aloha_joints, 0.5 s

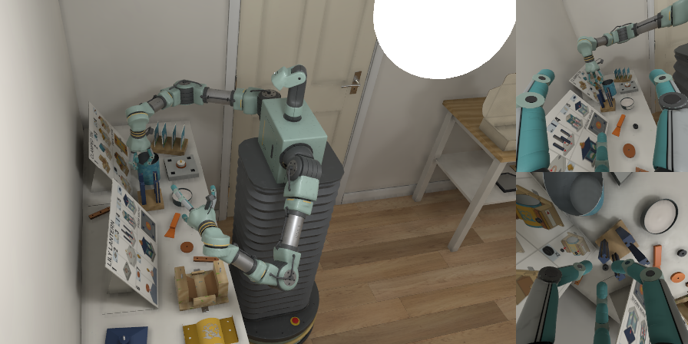R joints 85 33 -82 80 -134 114 78, 589 -208 203, 4 0 -100, -36 93 -2, 34, tips 0 -25 146, 21 12 146, -22 12 146. L joints 24 44 4 111 -83 89 -149, 441 205 368, 17 -98 -7, -96 -18 22, 142, tips 0 82 147, 71 -41 147, -71 -41 147. Torso joints 459. Base. Camera 625 1348 1491, -26 -72 -65, -96 27 9
[0.428, 0.762, 0.069, 1.929, -1.451, 1.546, -2.598, 1.00, 0.000, 0.082, 0.147, 0.071, -0.041, 0.147, -0.071, -0.041, 0.147, 1.490, 0.572, -1.434, 1.394, -2.340, 1.984, 1.362, 0.24, 0.000, -0.025, 0.146, 0.021, 0.012, 0.146, -0.022, 0.012, 0.146, 0.459, 0.000, 0.000, 0.000]

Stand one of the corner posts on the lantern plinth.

[0.427, 0.762, 0.069, 1.929, -1.450, 1.546, -2.598, 1.00, 0.000, 0.082, 0.147, 0.071, -0.041, 0.147, -0.071, -0.041, 0.147, 1.405, 0.547, -1.387, 1.338, -2.390, 1.990, 1.670, 0.24, 0.000, -0.025, 0.147, 0.022, 0.012, 0.146, -0.022, 0.013, 0.146, 0.459, 0.000, 0.000, -0.001]
